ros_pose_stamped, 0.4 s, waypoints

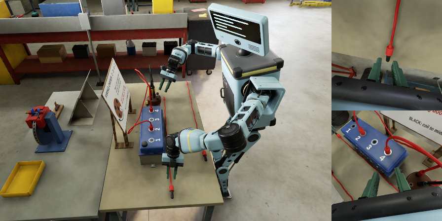R 499 -113 263, 41 51 -76, 80 -60 3, 37. L 479 457 90, 10 42 -90, -99 9 -7, 25. Base. Camera 524 1100 1083, -3 -77 -64, -100 5 -1
right_pose: {position: {x: 0.4988, y: -0.1128, z: 0.2628}, orientation: {x: -0.837, y: -0.422, z: -0.316, w: 0.143}}
right_gripper: {position: 0.0375}
left_pose: {position: {x: 0.4792, y: 0.4572, z: 0.0904}, orientation: {x: -0.664, y: 0.715, z: 0.121, w: 0.184}}
left_gripper: {position: 0.0254}
base: {forward: 0.0000, left: 0.0000, turn_left: 0.000}

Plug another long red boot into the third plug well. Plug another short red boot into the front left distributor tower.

right_pose: {position: {x: 0.4810, y: -0.1545, z: 0.2464}, orientation: {x: -0.851, y: -0.483, z: -0.186, w: 0.094}}
left_pose: {position: {x: 0.4793, y: 0.4572, z: 0.0904}, orientation: {x: -0.664, y: 0.715, z: 0.121, w: 0.184}}
